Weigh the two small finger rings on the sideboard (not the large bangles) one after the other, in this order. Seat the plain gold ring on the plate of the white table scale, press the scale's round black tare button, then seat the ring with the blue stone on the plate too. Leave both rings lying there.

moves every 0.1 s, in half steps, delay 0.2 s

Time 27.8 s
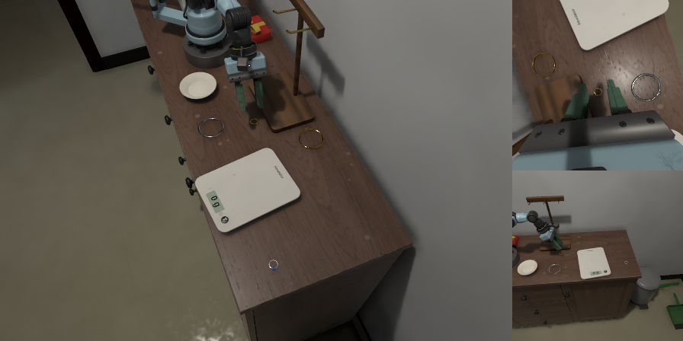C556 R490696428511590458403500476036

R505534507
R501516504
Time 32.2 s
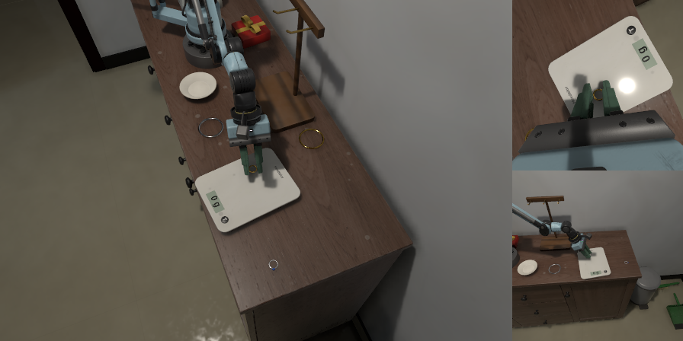C556 R490702382507588453401500486021

R500510500
R500506500
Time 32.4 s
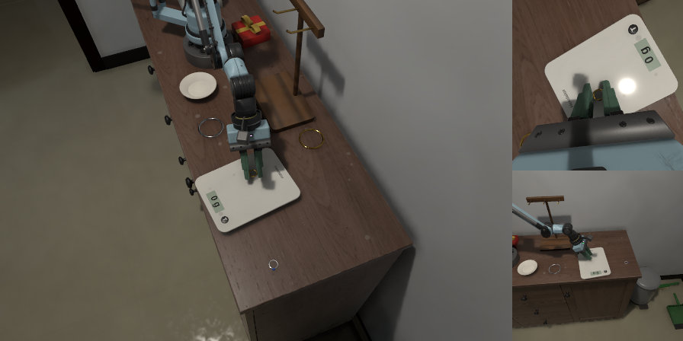C556 R490704381507588453401500486021

R500504500
hold
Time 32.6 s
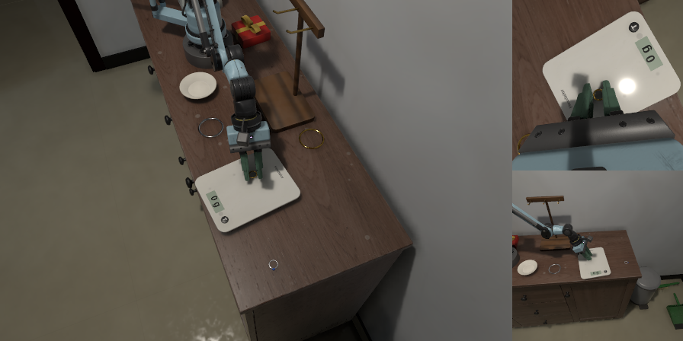C556 R490706381507588453401500486021

R500500500500502500500
hold
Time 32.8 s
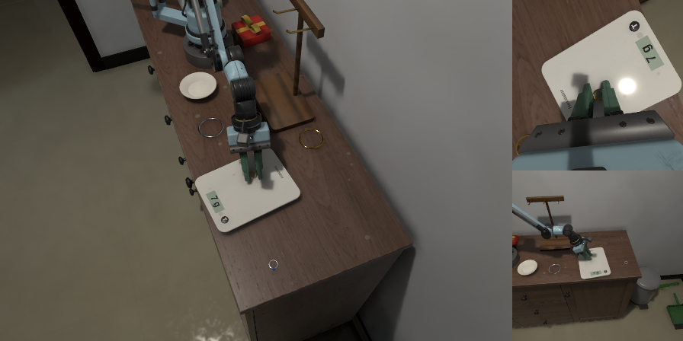C556 R490706381507588453401500486021

hold
R500500500500500500515
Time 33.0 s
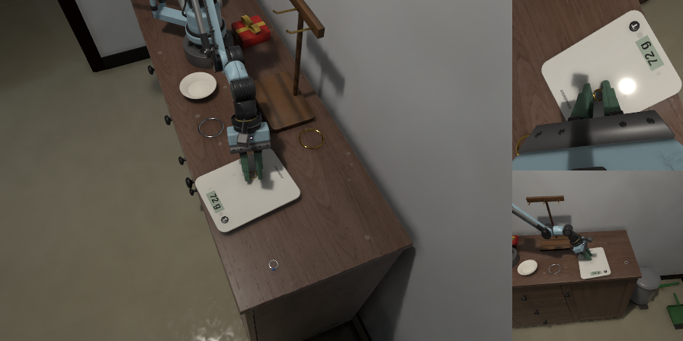C556 R490706381507588453401500487021

hold
hold
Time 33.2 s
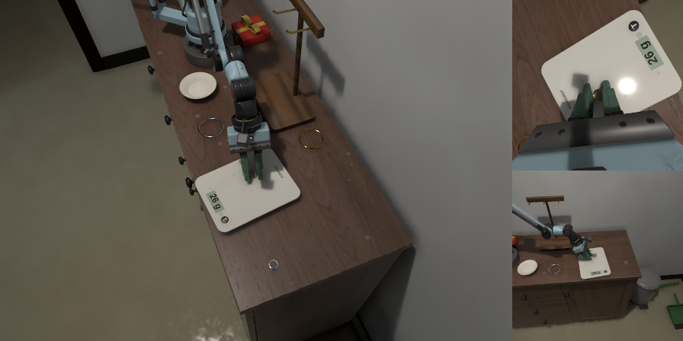C556 R490706381506588453401500487021

hold
hold
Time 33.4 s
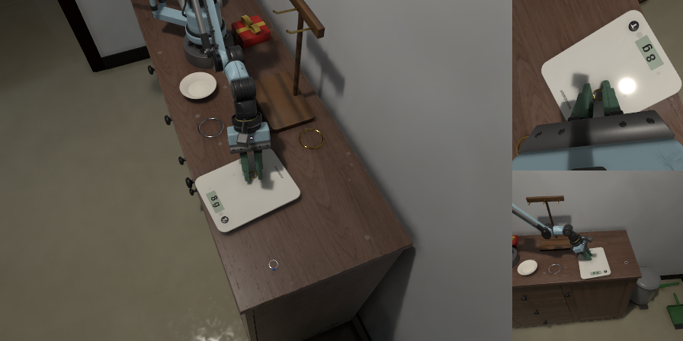C556 R490706381506588453401500487021

hold
R500498500
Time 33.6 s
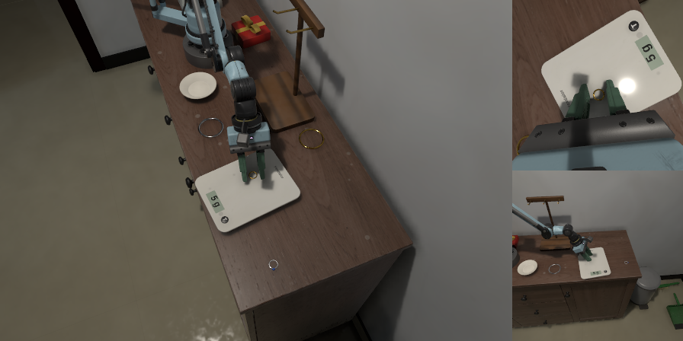C556 R490706381506588453401500487036

R500488500
R499474496
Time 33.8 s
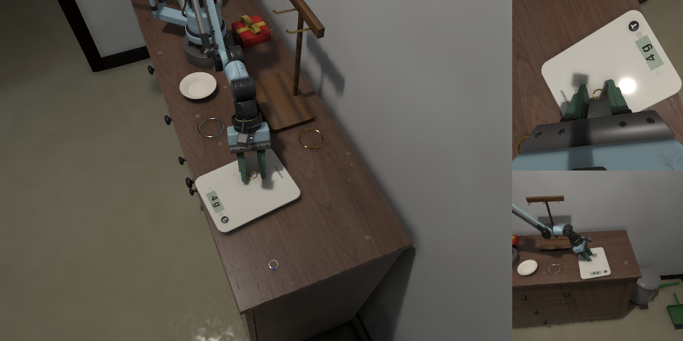C556 R490706381506588453401500487036

R486462477500502500500
R473458454498506500500
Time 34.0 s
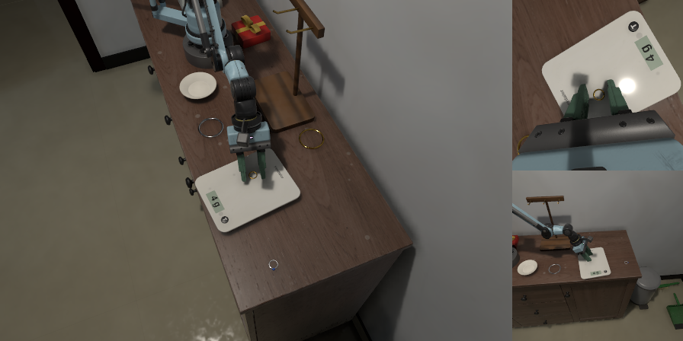C556 R490705381506588453401500487036

R459470430496512499500
R452486415494514501500
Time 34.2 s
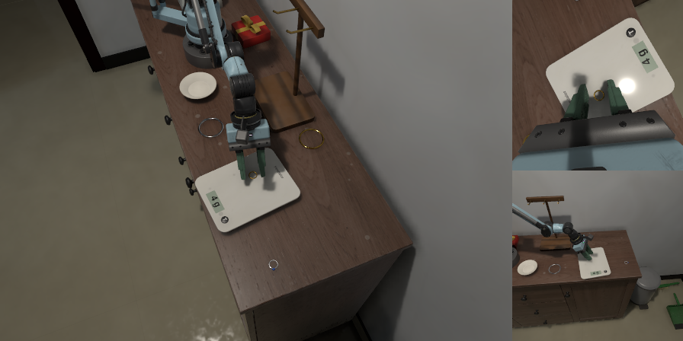C556 R489701379506588453401500487036

R451498410494514501500
R454504417496514501500
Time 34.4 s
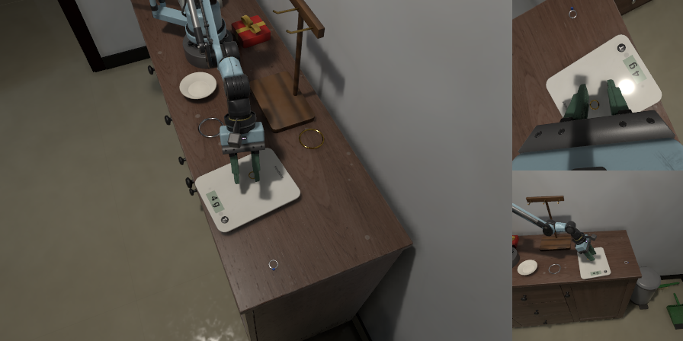C556 R485698372505588452400500491036

R463508433496510499500
R472512449496506499500
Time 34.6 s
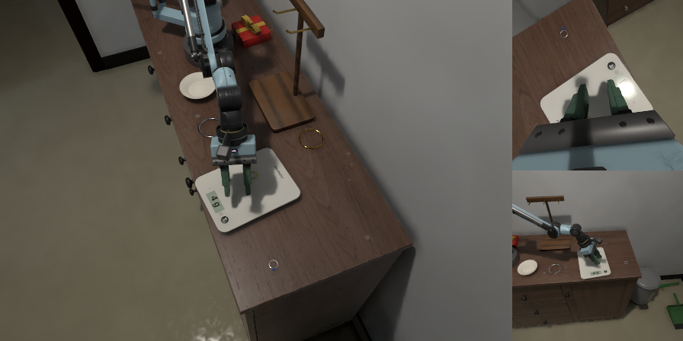C556 R480697363502587450400500496036

R482512468498504500500
R490510480
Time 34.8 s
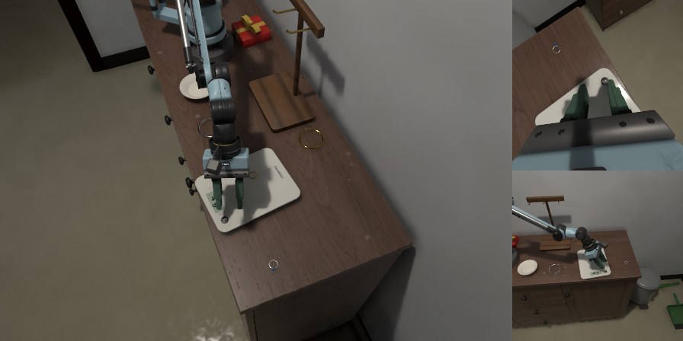C556 R476698356500586449400500500036

R496506491
hold
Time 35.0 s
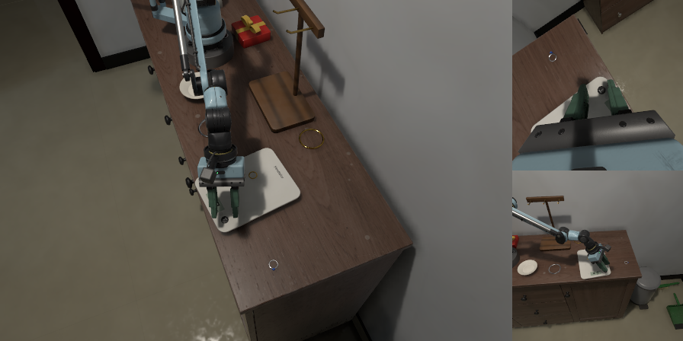C556 R474699352499586449400500502036

hold
R500502500500500500464
